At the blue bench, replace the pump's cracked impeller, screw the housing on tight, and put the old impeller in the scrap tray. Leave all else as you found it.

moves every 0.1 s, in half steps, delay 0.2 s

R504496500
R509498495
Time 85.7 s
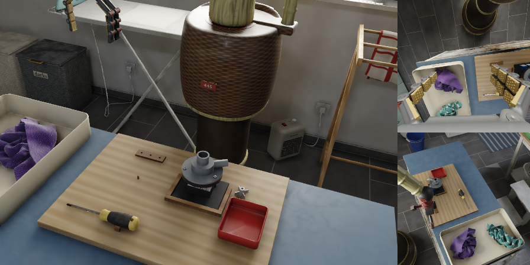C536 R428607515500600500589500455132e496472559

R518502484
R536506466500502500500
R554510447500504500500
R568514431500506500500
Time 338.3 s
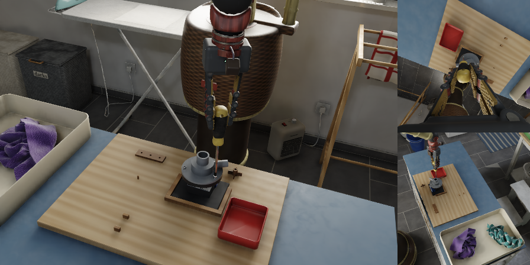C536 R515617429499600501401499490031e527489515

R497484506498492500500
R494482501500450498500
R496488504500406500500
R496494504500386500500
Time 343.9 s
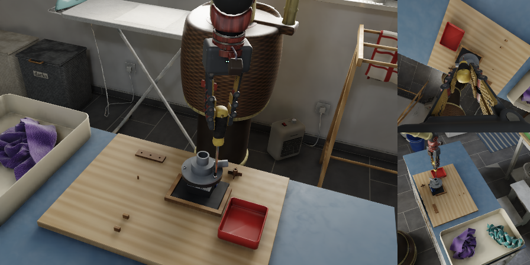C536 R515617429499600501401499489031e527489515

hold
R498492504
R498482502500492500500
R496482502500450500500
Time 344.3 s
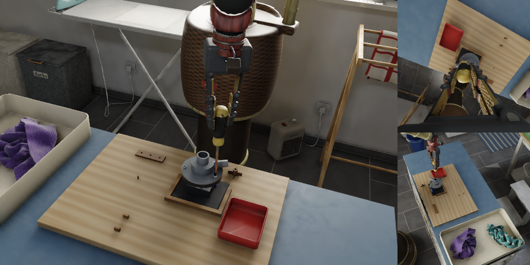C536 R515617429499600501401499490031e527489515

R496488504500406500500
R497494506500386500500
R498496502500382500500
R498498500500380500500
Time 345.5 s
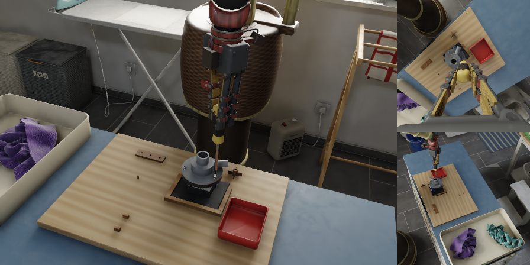C536 R515616428500600499579500439031e526488516

R504496502500380500500
R504496504500380500500
R502496504500380500500
R502496504500380500500
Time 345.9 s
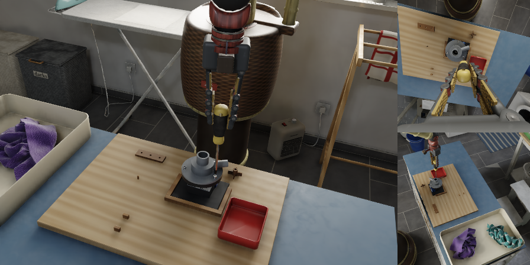C536 R516616427501600499599499512031e527488516

R502496504500380500500
R501496506500380500500
R501496506500380500500
R501494506500380500500
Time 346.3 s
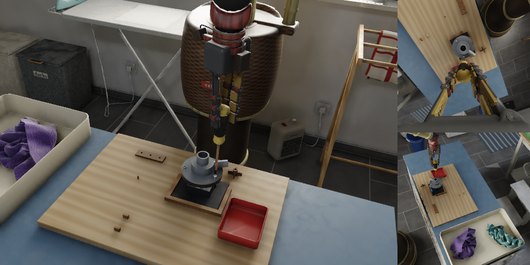C536 R516616428501600501552499585031e527488515

R499496506500390500500
R499496506500430500500
Re498512498
R499496506498496500500
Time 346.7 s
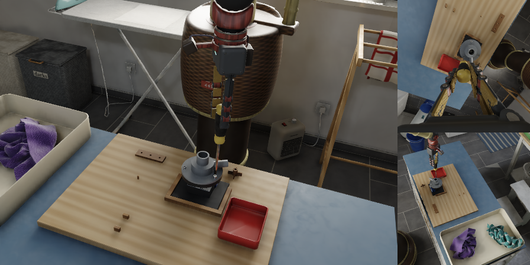C536 R516616428500600501472499596031e527488515

hold
hold
R498506504
R498516502500508500500
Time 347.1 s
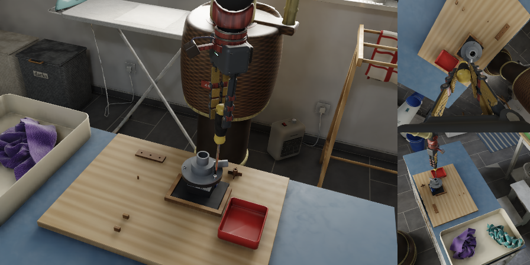C536 R517616429500600501468499595031e527488516

R498514500500550500500
R498506498500594500500
R494506495500616500500
R492504495500620500500
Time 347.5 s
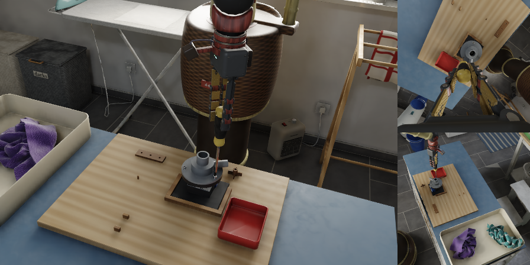C536 R516618428500600501503499600031e527490514

R494504501498620502500
R492504503498620502500
R489504505498620502500
R489504505500622502500
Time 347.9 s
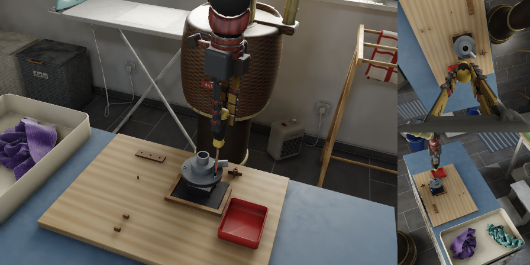C536 R516618427502600501572498569031e526490514

R493504507500622504500
R495504510500620504500
R497504512500620504500
R495504510502622502500
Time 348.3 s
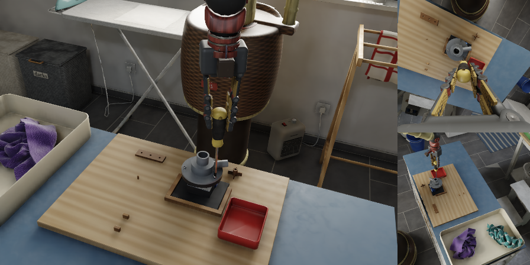C536 R514618427502600499599498486031e525489515

R497504510502622502500
R495504512502620500500
R497504512502620500500
R499502512502620500500
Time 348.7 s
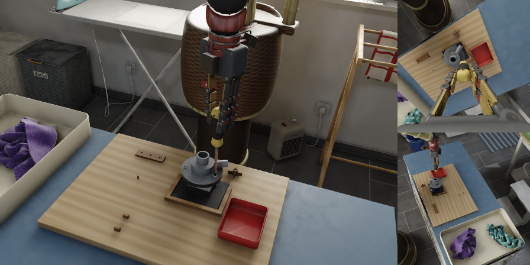C536 R514618428500600498541498409031e526489516

R505502511502620502500
R507502511502622502500
R505502509502622500500
R503502508500620498500
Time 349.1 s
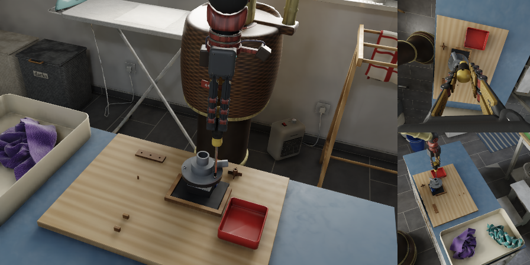C536 R514618429499600499464498407031e527488516

R503502506500620498500
R502502504500612498500
R500502504500570498500
R502502504500526500500
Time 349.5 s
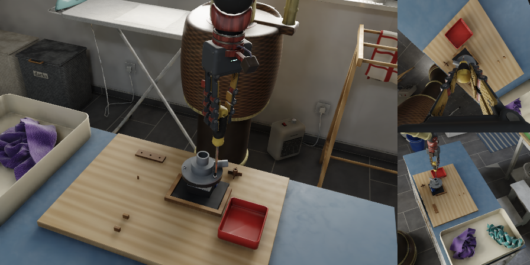C536 R515618429498600500405498469031e527489515

R502502504500506500500
R500502504
hold
R498492504
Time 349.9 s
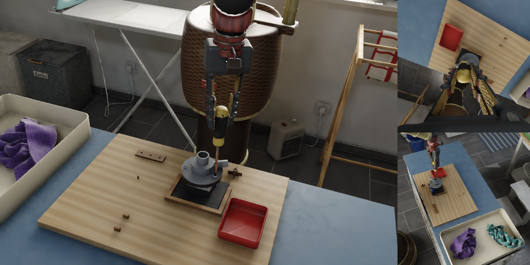C536 R515618429498600501401498490031e527489515

R498484502500492500500
R496482502500450500500
R496488504500404500500
R496494504500384500500
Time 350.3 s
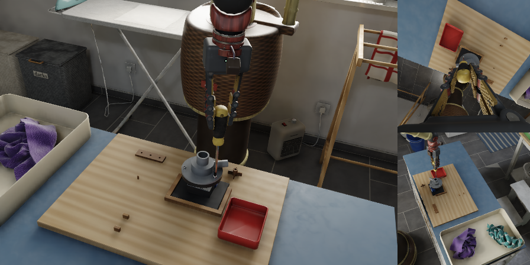C536 R515616429499600501401499483031e527488516

R496496502500382500500
R498496500500382500500
R498496500500380500500
R500496500500380500500
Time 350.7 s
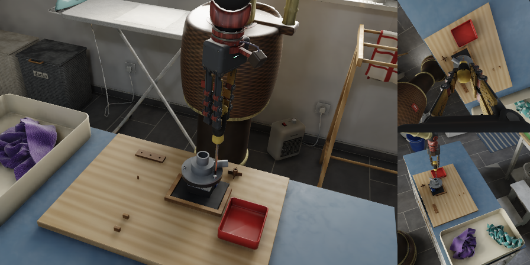C536 R514616429499600500448499415031e527488516

R496496500500380498500
R496496500500380498500
R502496500500380500500
R502496500500380500500
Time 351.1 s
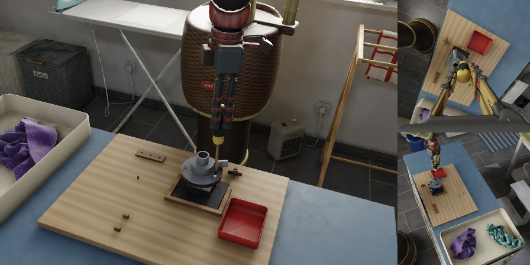C536 R514616428500600499534499406031e526488516

R504494500500382500500
R504496500500382500500
R504496502500380500500
R504496504500380500500
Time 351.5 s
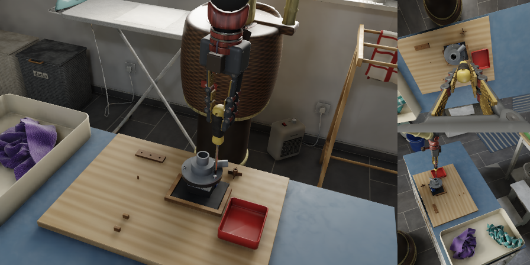C536 R515616427501600500595499468031e526488515

R501496508498380500500
R503496506500380500500
R501496506500380500500
R502496504500380500500
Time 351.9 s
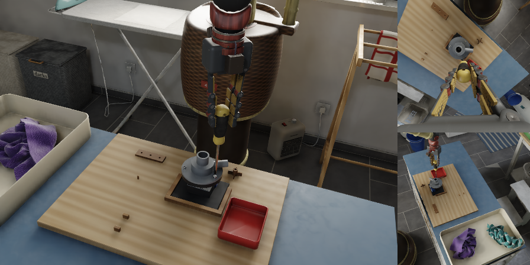C536 R516616428501600500577499563031e527488515

R501496506500380500500
R501496506500380500500
R499496506500390500500
R499496506500430500500
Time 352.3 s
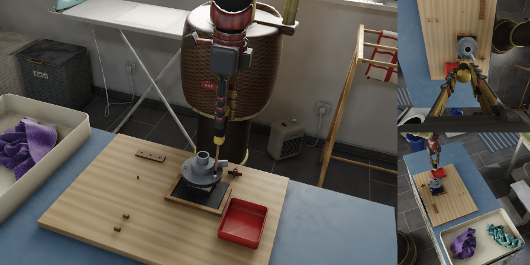C536 R516616428500600501510499600031e527488515

Re498512498
hold
hold
R500506502
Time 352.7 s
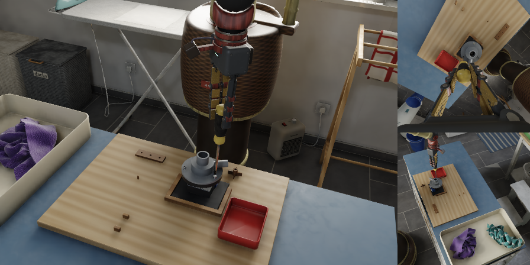C536 R517616429500600501468499595031e527489516

R500516502500506500500
R498514500500548500500
R496506500498594500500
R492506497498616500500
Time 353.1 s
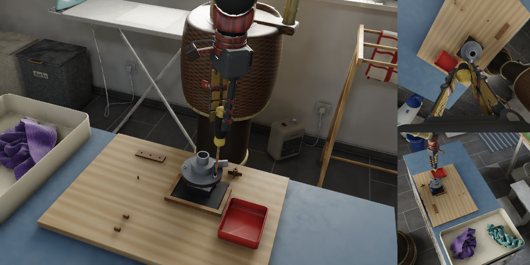C536 R517617428500600502474498597031e527490514

R490504499498620500500
R492504501498622502500
R494504503498622504500
R494504503500620504500
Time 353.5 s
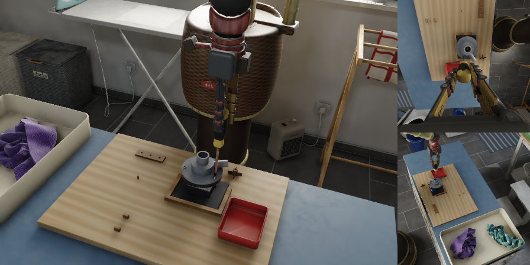C536 R516618427502600501555498583031e526490514

R489504505500620502500
R489504507500622502500
R491504511500622502500
R495504512500620504500
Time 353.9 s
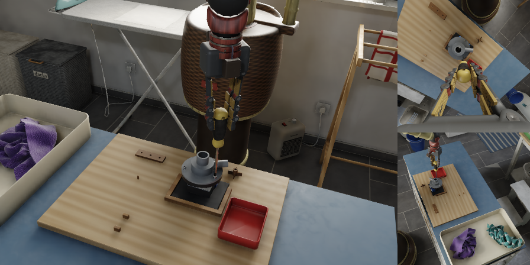C536 R515618427502600500600498509031e525490514

R497504512502620504500
R497504512502622502500
R499504512502622502500
R499504512502620500500
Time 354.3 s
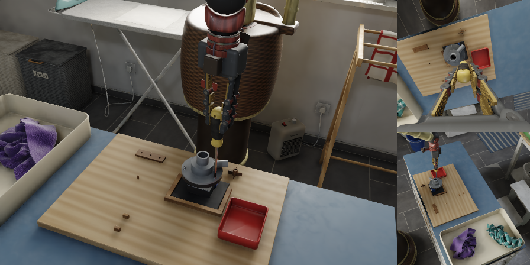C536 R514618428501600498569498427031e526489516

R501504512502620500500
R503504510502622500500
R505504511502622500500
R503502508502620498500
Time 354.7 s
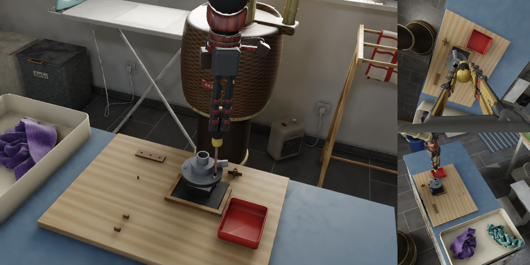C536 R514618429499600498486498401031e526488516

R503502508500620498500
R503502506500620498500
R506502505500612500500
R504502502500572500500
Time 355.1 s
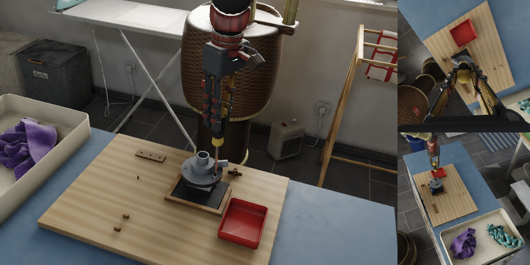C536 R515618430499600500409499459031e527488516

hold
R498502502500506498500
hold
R498502504
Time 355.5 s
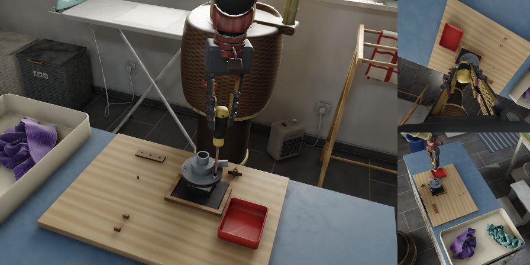C536 R516618429498600501401498490031e527489515

hold
R498492504
R497482506498490500500
R495482506498450500500
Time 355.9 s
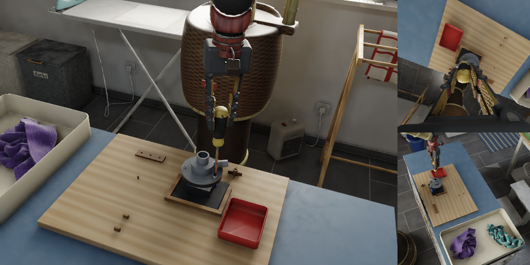C536 R515618429499600501400499490031e527489515

R496488504500406500500
R496496504500384500500
R496496500500380500500
R496496500500382500500
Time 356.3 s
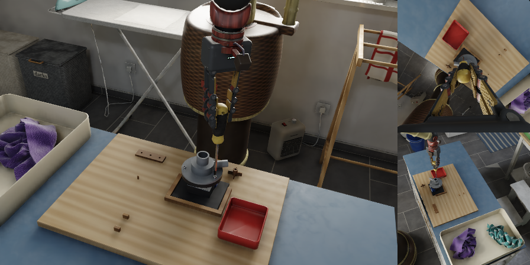C536 R515616429499600500416499445031e527488517

R498496500500382500500
R498496500500380500500
R500496500500380500500
R500496498500380500500
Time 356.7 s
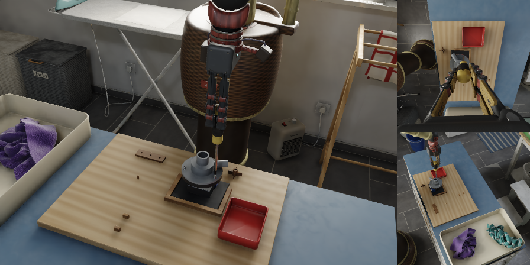C536 R514616428499600499501499400031e526488516

R502496498500380500500
R502496500500380500500
R502496502500382500500
R504494502500382500500
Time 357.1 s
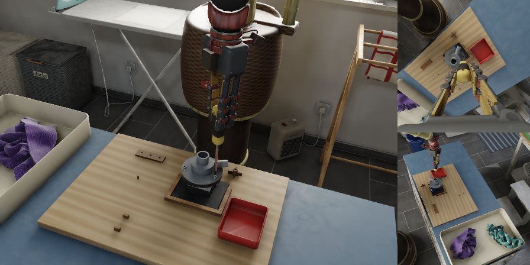C536 R515616428500600499572499430031e526488515

R504494502500380500500
R504496502500380500500
R504498504500380500500
R503496506500380500500
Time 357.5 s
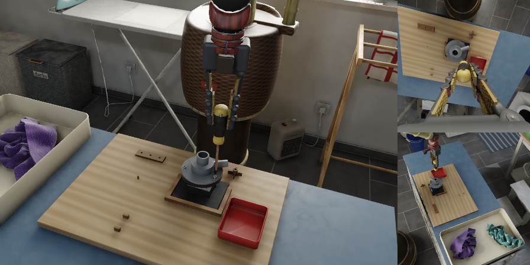C536 R515616427501600500599499512031e526489515

R501496506500380500500
R501496506500380500500
R501496506500380500500
R501496506500380500500
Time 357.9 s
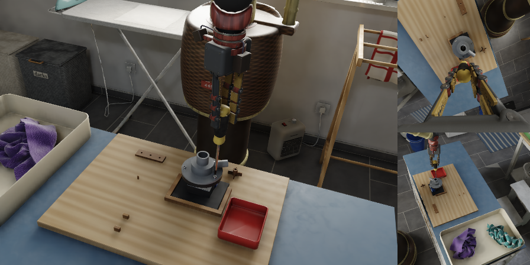C536 R516616428500600501552499585031e527489515

R499496506500388500500
R499496506500430500500
Re496512498
hold
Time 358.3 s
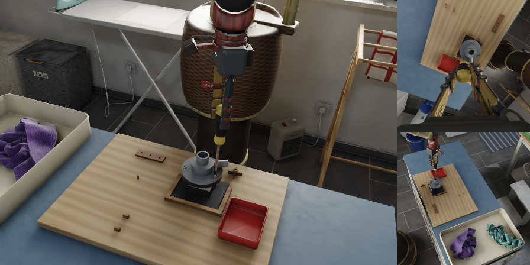C536 R517616428500600501472499596031e527488515

hold
R498506504
R498516502500506500500
R498514498500548500500
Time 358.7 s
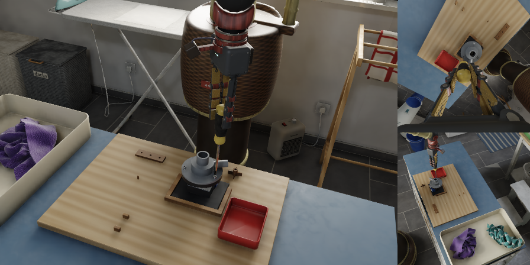C536 R517616428500600501468499595031e527489515

R496506500498594500500
R494506499498616500500
R490504499498620500500
R492504497500622502500
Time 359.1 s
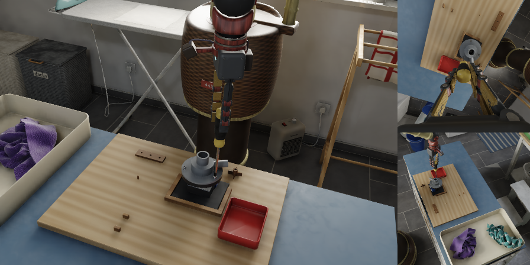C536 R516618428501600501514499599031e526490514

R490504501500622502500
R493504505498620504500
R493504509498620504500
R493504507500622504500
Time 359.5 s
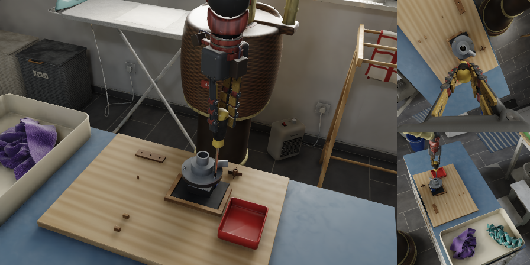C536 R515618427503600501586497551031e525490514

R491504509500622502500
R493504507502620502500
R493502509502620502500
R499502512502622504500
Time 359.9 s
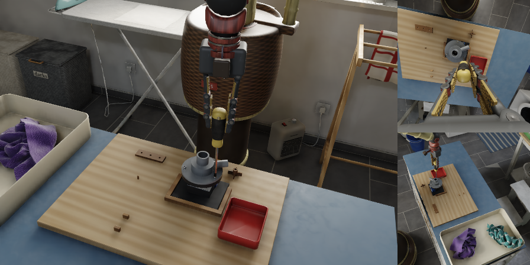C536 R514618428502600499593498464031e525490515

R501502512502622504500
R501502512502620502500
R501502510502620500500
R503502510502622500500
